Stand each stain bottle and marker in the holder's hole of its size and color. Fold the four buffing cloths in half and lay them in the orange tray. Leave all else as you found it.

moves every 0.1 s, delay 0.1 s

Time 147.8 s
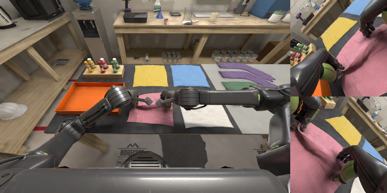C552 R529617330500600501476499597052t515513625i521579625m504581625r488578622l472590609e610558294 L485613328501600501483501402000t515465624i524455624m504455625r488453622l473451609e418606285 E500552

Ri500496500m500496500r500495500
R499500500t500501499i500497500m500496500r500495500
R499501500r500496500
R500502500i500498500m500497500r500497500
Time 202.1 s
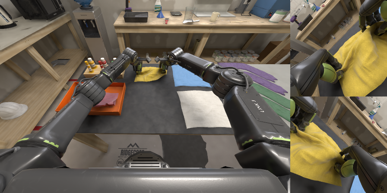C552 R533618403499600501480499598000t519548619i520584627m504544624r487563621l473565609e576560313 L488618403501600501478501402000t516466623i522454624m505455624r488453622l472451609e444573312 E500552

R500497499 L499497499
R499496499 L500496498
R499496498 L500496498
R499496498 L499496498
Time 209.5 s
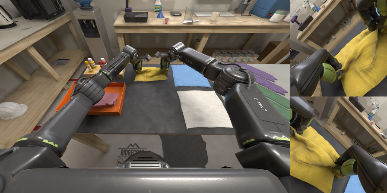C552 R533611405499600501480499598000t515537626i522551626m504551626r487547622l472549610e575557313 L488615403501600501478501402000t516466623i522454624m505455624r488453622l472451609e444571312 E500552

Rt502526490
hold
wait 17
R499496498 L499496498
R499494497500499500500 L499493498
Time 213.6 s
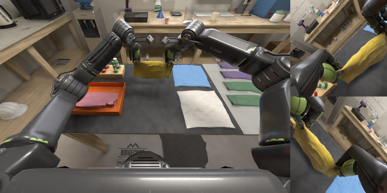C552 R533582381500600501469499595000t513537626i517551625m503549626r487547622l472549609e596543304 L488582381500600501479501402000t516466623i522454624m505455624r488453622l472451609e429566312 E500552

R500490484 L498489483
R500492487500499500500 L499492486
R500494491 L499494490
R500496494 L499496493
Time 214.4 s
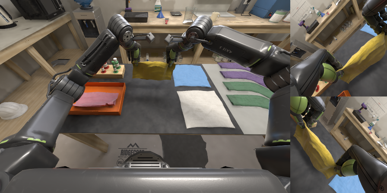C552 R533578373499600501467499594000t513537626i517551625m503549626r487547622l472549609e601541301 L488577373500600501479501402000t516466623i522453624m505455624r488453622l472451609e426566311 E500552

L499499499
hold
R498498497500499500500 L497499497
R496497494 L495498494
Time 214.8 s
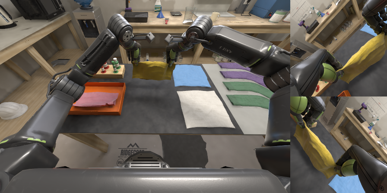C552 R533578373499600501467499594000t513537626i517551625m503549626r487547622l472549609e601541301 L488577373500600501479501402000t516466623i522453624m505455624r488453622l472451609e426566311 E500552

R493497490 L493497491
R491496487 L490497487
R486496484500499499500 L484496484
R480496483 L479496483
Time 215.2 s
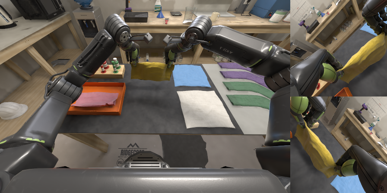C552 R531577369499600501466499594000t513537626i517551625m503549626r487547622l472549609e601541301 L485576370500600501479501402000t516466623i522453624m505455624r488453622l472451609e423567310 E500552

R476497486500499500500 L475496486
R474498490500499500500 L473498490
R472498493 L472498494
R472499495500499500500 L471499496
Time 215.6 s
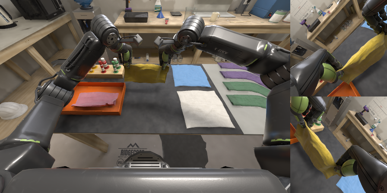C552 R521576364500600501465499593000t513537626i517551625m503549626r487547622l472549609e597539304 L476575364500600501479501402000t516466623i522453624m505455624r488453622l472451609e415569307 E500552

R472499497 L471499497
R472499497500499500500 L471499496e478499488
R476499497 L475498497
R481499497 L480498497
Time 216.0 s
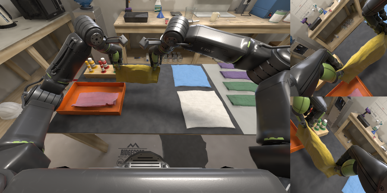C552 R509576362500600501463499593000t513537626i517551625m503549626r487547622l472549609e588538309 L463576363500600501479501402000t516466623i522453624m505455624r488453622l472451609e406570302 E500552

R487500498 L486499498
R492500498 L491499498
R496499499 L495499498
hold
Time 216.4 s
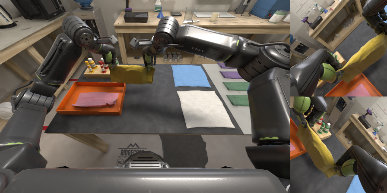C552 R502576361500600501463499593000t513537626i517551625m503549626r487547622l472549609e583538311 L457576362500600501479501402000t516466623i522453624m505455624r488453622l472451609e401570299 E500552

hold
hold
B500501500
B500508500
B500520500
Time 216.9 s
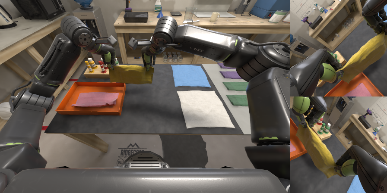C552 R502576362500600501463499593000t513537626i517551625m503549626r487547622l472549609e582537311 L456576362500600501479501402000t516466623i522453624m505455624r488453622l472451609e400570299 E500552

B500533500
B500543501
B500550501
B500555501
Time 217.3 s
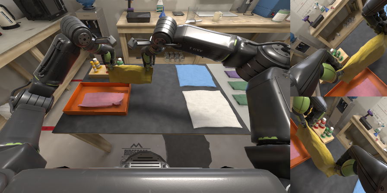C552 R501576362499600501463499593000t513537626i517551625m503549626r487547622l472549609e581537311 L455575362500600501479501402000t516466623i522453624m505455624r488453622l472451609e399570298 E500552

B500557500
L502498499 B500557500
B500552500
B500547501
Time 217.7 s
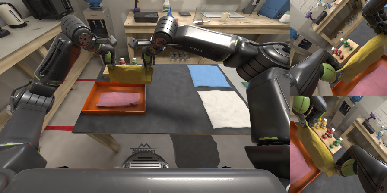C552 R502576362500600501463499593000t513537626i517551625m503549626r487547622l472549609e583537311 L456576362500600501479501402000t516466623i522453624m505455624r488453622l472451609e401570299 E500552

B500537501
B500526500
B500514500
hold
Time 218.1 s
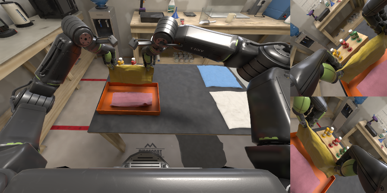C552 R503576362500600501463499593000t513537626i517551625m503549626r487547622l472549609e585538311 L457576362501600501479501402000t516466623i522453624m505455624r488453622l472451609e403570299 E500552

hold
hold
hold
hold
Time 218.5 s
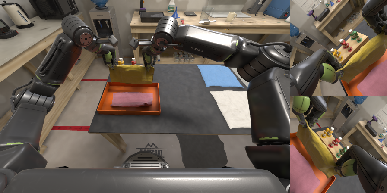C552 R502576362499600501463499593000t513537626i517551625m503549626r487547622l472549609e582538311 L457575362500600501479501402000t516466623i522453624m505455624r488453622l472451609e400570299 E500552

hold
hold
hold
R502500499 L502500499
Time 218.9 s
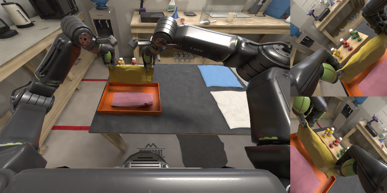C552 R502576362500600501463499593000t513537626i517551625m503549626r487547622l472549609e583537311 L456576362500600501479501402000t516466623i522453624m505455624r488453622l472451609e401570299 E500552

R501502499 L501502499
R501505499 L501505500
R502507500 L502507500
R503510500 L503509501
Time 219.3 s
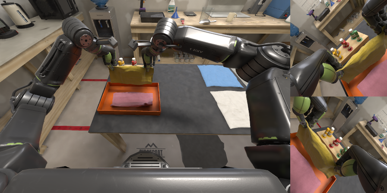C552 R502577362500600501463499593000t513537626i517551625m503549626r487547622l472549609e582538311 L456577362500600501479501402000t516466623i522453624m505455624r488453622l472451609e401570298 E500552

R503512500 L503511501500501500500
R503512501 L503513501
R502512501 L502513501
R501513500 L501513501
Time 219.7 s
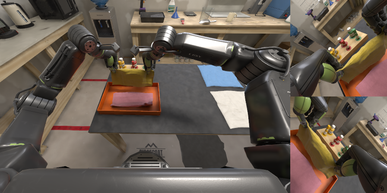C552 R503582362500600501463499593000t513537626i517551625m503549626r487547622l472549609e583541311 L457582363500600501478501402000t516466623i522453624m505455624r488453622l472451609e401573297 E500552

R501513500 L501512500
R501512500 L500513500
R501512499500501501500 L500513499
R500512496 L500512497
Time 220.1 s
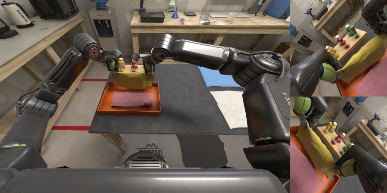C552 R503588363500600501463499593000t513537626i517551625m503549626r487547622l472549609e584544311 L458588364500600501478501402000t516466623i522453624m505455624r488453622l472451609e401576296 E500552

R500512494500500500500 L501511495
R501511491 L501511492
R501509490501500500500 L500510490
R500508489 L500509489501500500500
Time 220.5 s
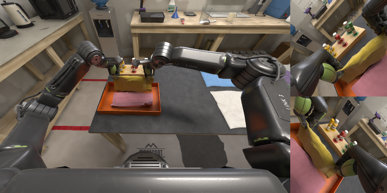C552 R503594361499600501464499593000t513537626i517551625m503549626r487547622l472549609e585547311 L458594362500600501478501402000t516466623i522453624m505455624r488453622l472451609e399579293 E500552

R500508489502500500500 L500508489502500500500
R501509489502500500500 L500509489502500500500
R501509489502500500500 L500509489502500500500
R501509489502500500500 L500509489502500500500
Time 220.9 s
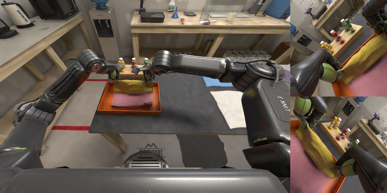C552 R503599356499600504464496593000t513537626i517551625m503549626r487547622l472549609e587550310 L458599357500600503478503403000t516466623i522453624m505455624r488453622l472451609e396583289 E500552

R500508488503500500500 L500508488503500500500
R500508488503500500500 L500508488503500500500
R501508488503500500500 L500508488503500500500
R501508488503500500500 L500509488503500500500
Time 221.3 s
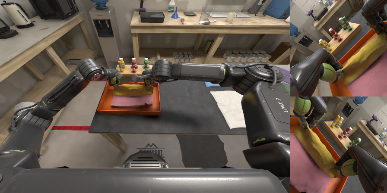C552 R503602352499600507464493593000t513537626i517551625m503549626r487547622l472549609e587552310 L458602353501600507478507403000t516466624i522453624m505455624r488453622l472451609e394585285 E500552

R501508488503500500500 L501508488503500501500
R500508488503500500500 L501508488503500501500
R500508488503500500500 L500508487503501500500
R501507487504500499500 L500507487504501500500
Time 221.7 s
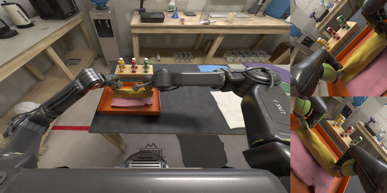C552 R503606348499599512464489593000t513537626i517551625m503549626r487547622l472549609e588554309 L458606349500599512478511403000t516466624i522453624m505455624r488453622l472451609e391587280 E500552

R501507487504500500500 L500507487504500500500
R500507487504500500500 L500507487504500500500
R501506487503500500500 L500506487503500500500
R500504489503500500500 L500505489503500500500
